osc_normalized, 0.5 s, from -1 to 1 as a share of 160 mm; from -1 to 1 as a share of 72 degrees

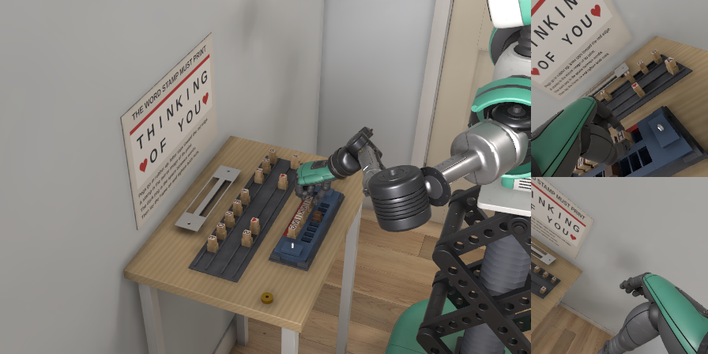R 441 -179 1278, 0 0 -100, 100 0 0, 96, tips 15 -12 123, 21 106 124, 4 106 125, -13 107 122, -28 104 102. L 445 176 888, 10 -1 -99, -99 -1 -10, 5, tips 15 -32 125, 15 -60 126, 6 -43 67, -10 -41 60, -22 -40 54. Base. Camera 45 1426 1939, 30 -74 -60, -92 -38 0

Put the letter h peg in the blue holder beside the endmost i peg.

[0.000, 0.000, 0.000, 0.000, 0.000, 0.000, -1.00, 0.000, 0.000, 0.000, 0.000, 0.000, 0.000, 0.000, 0.000, 0.000, 0.000, 0.000, 0.000, 0.000, 0.000, 0.000, 0.000, 0.000, 0.000, 0.000, 0.000, 0.000, 0.77, -0.001, 0.034, 0.001, -0.006, -0.043, 0.005, 0.004, -0.005, 0.007, 0.001, -0.002, 0.001, 0.000, 0.001, 0.003, 0.000, 0.000, 0.000]
